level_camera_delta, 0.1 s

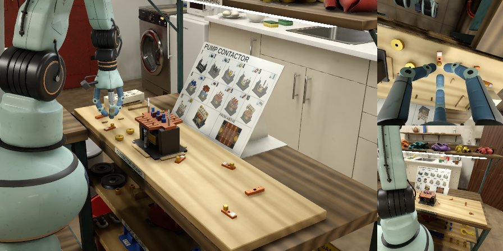R -256 510 1377, 0 100 0, -30 0 95, 18, tips 0 -18 146, 15 9 146, -15 9 146. Base. Camera 589, 0 37 93, 100 0 0

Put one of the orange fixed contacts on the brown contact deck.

R500504500500500500502t500499500i501501500m499501500
